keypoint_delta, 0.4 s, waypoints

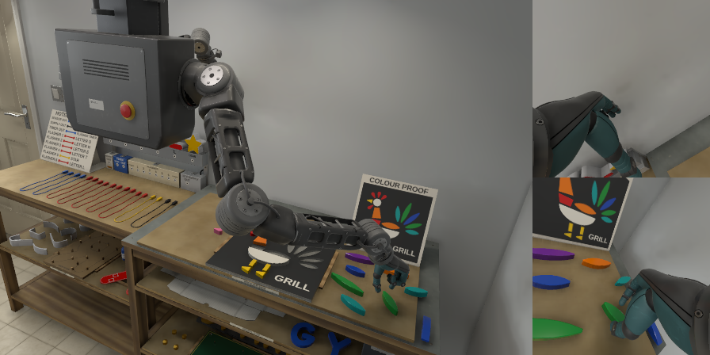R 394 666 833, 0 100 0, 94 0 35, 19, tips 16 22 124, 16 69 124, 7 43 73, -10 40 65. L -186 256 1507, 0 100 0, -41 0 -91, 96, tips 15 12 123, 21 -106 124, 4 -106 125, -13 -107 122. Base. Camera 737, 3 38 92, 100 -7 0

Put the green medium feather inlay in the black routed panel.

R520518488491499507511499495t500495500i500507501m500500501r500500501 L500500500 B500500500
